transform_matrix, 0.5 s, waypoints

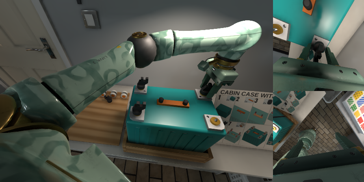R 415 -391 500, 0 0 -100, 0 -100 0, 110. L 588 19 297, 0 -1 -100, 76 65 0, 48. Base. Head 38 45. Camera 143 50 624, 56 43 -71, 61 -79 0
right matrix: 1.000 0.000 -0.001 0.415 0.000 -1.000 0.000 -0.391 -0.001 0.000 -1.000 0.500; gripper: 0.110
left matrix: -0.648 0.762 -0.001 0.588 0.762 0.648 -0.005 0.019 -0.004 -0.004 -1.000 0.297; gripper: 0.048
base: 0.000 0.000 0.000
head: 0.662 0.786

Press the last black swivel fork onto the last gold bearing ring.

right matrix: 1.000 0.000 0.000 0.415 0.000 -1.000 0.000 -0.391 0.000 0.000 -1.000 0.500
left matrix: -0.644 0.765 -0.001 0.588 0.765 0.644 -0.005 0.021 -0.004 -0.004 -1.000 0.312
